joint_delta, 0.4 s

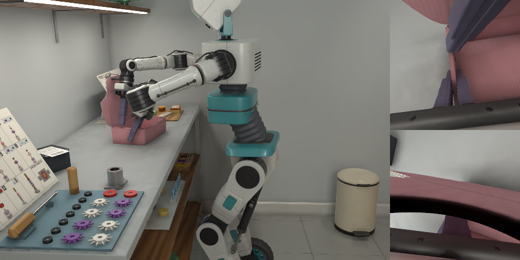R joints 86 -1 -87 61 94 -73 60, 522 129 99, 2 34 -94, 1 -94 -34, 0. L joints 68 41 -85 121 43 -84 80, 476 137 32, 47 -1 -88, 0 -100 1, 9. Torso joints 336. Base. Camera -322 1683 512, 30 -92 -25, -95 -30 -3

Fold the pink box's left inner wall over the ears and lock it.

R498500499500499501500500 L500496499498499496500497
